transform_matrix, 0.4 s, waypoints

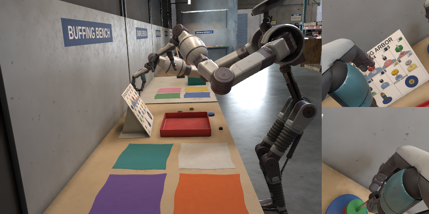R 1005 -153 196, 3 -1 -100, 100 0 3, 15, tips 22 41 153, 30 75 154, 6 76 154. L 776 151 376, 0 0 -100, -100 0 0, 119, tips 22 14 152, 30 -130 154, 6 -130 154. Base. Camera 614 2005 586, 10 -96 -24, -99 -9 -5
right matrix: -0.002 0.999 0.033 1.005 1.000 0.003 -0.010 -0.153 -0.011 0.033 -0.999 0.196; gripper: 0.015; thumb: 0.022 0.041 0.153; index: 0.030 0.075 0.154; middle: 0.006 0.076 0.154
left matrix: 0.001 -1.000 0.000 0.776 -1.000 -0.001 0.002 0.151 -0.002 0.000 -1.000 0.376; gripper: 0.119; thumb: 0.022 0.014 0.152; index: 0.030 -0.130 0.154; middle: 0.006 -0.130 0.154
base: 0.000 0.000 0.000

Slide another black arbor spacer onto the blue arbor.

right matrix: -0.002 0.999 0.033 1.005 1.000 0.003 -0.010 -0.153 -0.010 0.033 -0.999 0.192; gripper: 0.001; thumb: 0.022 0.047 0.151; index: 0.030 0.070 0.153; middle: 0.006 0.074 0.153
